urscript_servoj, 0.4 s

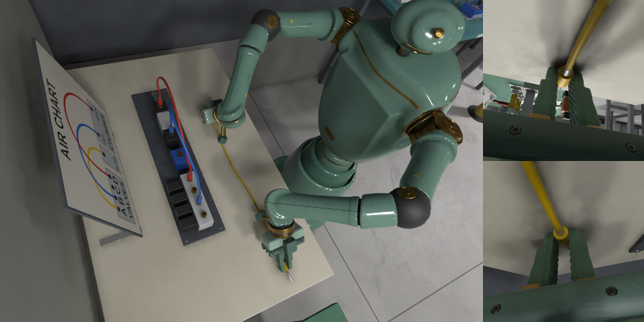R joints 111 8 -128 71 -127 113 -68, 577 -207 17, 1 -64 -77, 100 0 1, 14. L joints 114 31 -132 82 -134 105 -71, 571 368 16, 1 64 -77, -100 -1 -1, 14. Torso joints 255. Base. Camera 899 412 875, -35 -40 -85, -90 41 18
servoj([1.9286, 0.1369, -2.2401, 1.2378, -2.2080, 1.9715, -1.1790]) # right
rq_move(224) # right
servoj([1.9838, 0.5341, -2.2974, 1.4363, -2.3370, 1.8380, -1.2361]) # left
rq_move(224) # left
set_torso([0.255])
set_base([0.000, 0.000, 0.0000])

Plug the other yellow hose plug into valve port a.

servoj([1.9887, 0.1960, -2.1902, 1.3236, -2.2256, 1.9865, -0.9992]) # right
rq_move(255) # right
servoj([2.0428, 0.5873, -2.2559, 1.5049, -2.3560, 1.8672, -1.0804]) # left
rq_move(255) # left
